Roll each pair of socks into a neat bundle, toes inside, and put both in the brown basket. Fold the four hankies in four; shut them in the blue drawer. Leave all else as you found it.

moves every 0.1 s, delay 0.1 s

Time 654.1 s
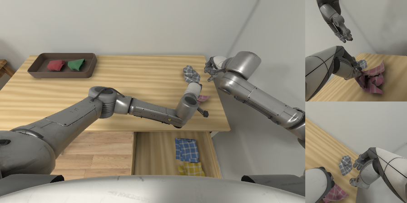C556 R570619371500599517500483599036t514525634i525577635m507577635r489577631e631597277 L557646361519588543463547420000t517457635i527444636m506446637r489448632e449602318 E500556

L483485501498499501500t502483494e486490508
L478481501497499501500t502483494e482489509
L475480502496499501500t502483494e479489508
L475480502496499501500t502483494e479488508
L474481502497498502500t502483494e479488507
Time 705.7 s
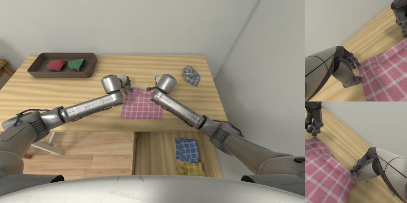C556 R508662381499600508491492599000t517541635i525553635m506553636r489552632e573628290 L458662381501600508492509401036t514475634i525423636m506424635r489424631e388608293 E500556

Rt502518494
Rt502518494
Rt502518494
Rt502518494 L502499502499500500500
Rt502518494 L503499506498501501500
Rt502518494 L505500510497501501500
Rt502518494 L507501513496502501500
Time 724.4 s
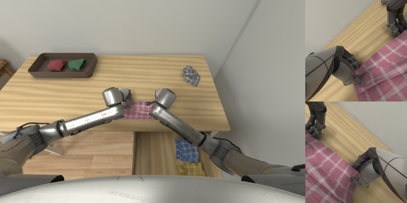C556 R508670361500600499492501600023t515530634i525569635m506571635r489567632e572637275 L460671362500600499488499401019t516467634i525433636m507432635r489432631e386615283 E500556

R500502497t500503500i500495500m500496500r500494499 L501502496t501495500i500506500m500505500r500505500
R500502497t500503501i499494500m500496501r500494499 L502502496t501495500i500506500m500505500r500505500
R499502497t500503501i499494500m500496501r500494500 L502502497t501495500i500507499m500505500r500505500
R499502496t501504500i500494499m500495500 L501502497t501495500i500507499m500505500r500505500
R499502496t501505500i500494500m500494500r500495500 L501503497t501495500i500507499m500505500r500506500
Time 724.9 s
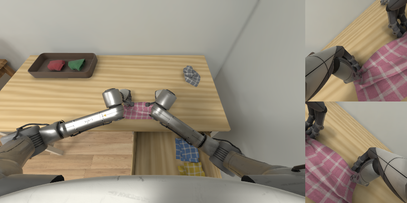C556 R508670360500600499493501600011t516536634i525561636m506564636r489558631e572637274 L461671361500600499488499401004t517461635i525441636m507440636r489440632e386616283 E500556

R500502497t501505500i500495500m500494500r500494500 L501503497t501495500m500505500r500506500
R500502497i500495500m500494500 L501503496t501494500i500506499m500505500r500506500
Rt501505500i500493499m500494499 Lt501494500m500506500r500505500
Rt501506500m500493499 L501502498t501494500
R500502499t501506500m500493499 Lt501494499i498503499m500503499
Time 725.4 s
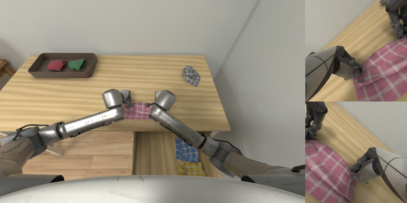C556 R508670359500600499493501600000t517540635i526555636m507558636r489552632e572637274 L461671360500600499488499401000t517456635i526446636m507447636r489448632e386616282 E500556

Rt501508498i499496499m500495498 L501503499t501488496i497507497m500504497
R500502498t502515495i498492497m500493497 Lt502483494i497510496m499506497
Rt502520493i497490496m499492496 Lt502481493
Rt502520493 Lt502482493i497510496
Rt502519493 Lt502483494
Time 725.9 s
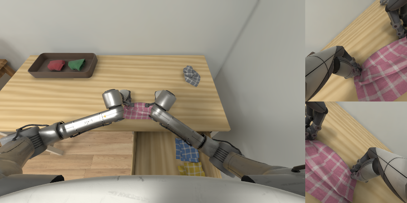C556 R507670358500600499493501600000t517541635i526553635m506555637r489552632e572637274 L461671360500600499488499401000t518454635i526446636m506449635r489449632e386616282 E500556

Rt502519493 L501502499t502483494
Rt502519494 Lt502483494
R501501499t502519494 Lt502483494
R501499498t502519494 L501499498t502483494
R501496498t502519493 L501496497t502483494
R500491497t502519493 L500491497t502483494
R500487496t502519494 L500486496t502484494
R500485495t502519494 L501485495t502484494
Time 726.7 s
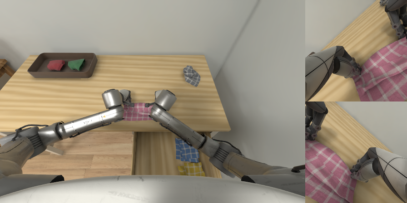C556 R507668357500600499492501600000t517541635i526553635m506555636r489552632e572637273 L461668358500600499488499401000t518453635i526446636m506450635r489449632e385615281 E500556

R501486495t502519494 L501486495t502484494
R500486496t502519494 L501486495t502484494
R500487496t502519494 L500486495t500501499i499500499m501495500r500496500
R500489497t502519494 L501488496
R501492498t502519493 L501491497
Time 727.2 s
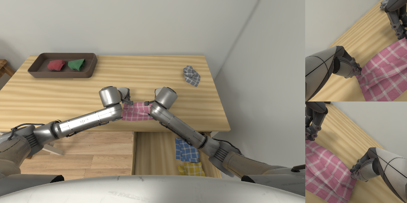C556 R507661355500600499493501600000t517542636i527554636m506555637r489552632e571637274 L461661356500600499488499401000t518454635i526445636m506448635r489447632e384613282 E500556

Rt502519493 Lt500497499i499503499m500499500
Rt502519493 Lt500495499i499504499
R501499499500501500500t502519493m500493496
Rt502519493 L500499499501500499500
Rt502519494 Lt500498499i499502499
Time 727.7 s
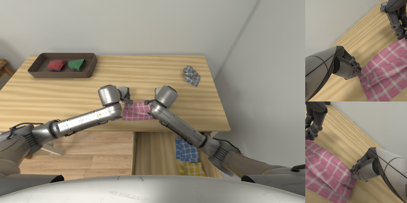C556 R507659355500600499493501600000t517542635i527554636m507555636r489552632e571637274 L461659356500600499488499401000t518454635i525444636m506446635r489445632e383613282 E500556

R500500498t502519494 L501499499500500500500
Rt502519494
Rt502519493 Lt501497499i500503499
Rt502519493 Lt501496499
Rt502519493
Rt502519494
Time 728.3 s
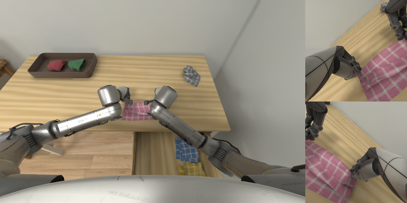C556 R507659355500600499493501600000t517542636i527554636m507555636r489552632e571637274 L461659356500600499488499401000t518454634i526444636m506446635r489445632e383613282 E500556

Rt502519494 Lt501497499
Rt502519494 Li499502499
Rt502519493 Lt500498499
Rt502519493 Lt501497499
Rt502519493 Li499503499
Rt502519494
Rt502519494 Lt500501499i500499500m500497500r500496500
Rt502519494 Lt498513500i501488501m500486501r500491500
Rt502519493 Lt496523500i501477502m500480502r500478501
Rt502519493 Lt496523500i500480500m500479500r500483500
Rt502519493 Li499486499m500486500r500490499
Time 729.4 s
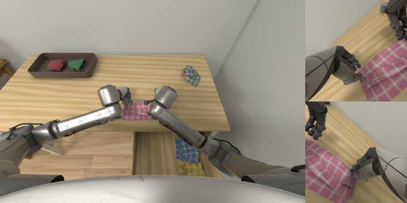C556 R507659355500600499493501600000t517542636i527554636m507555637r489552632e571637274 L461659356500600499488499401031t515473634i526424637m507427636r489427632e383613282 E500556

Rt502519493 Li499495499r500492499
Rt502519493 Lr500494500
Rt502519493 Lt500500501i499500500
Rt502519494m499492497
Rt502519494 Lt500499500
Rt502519494
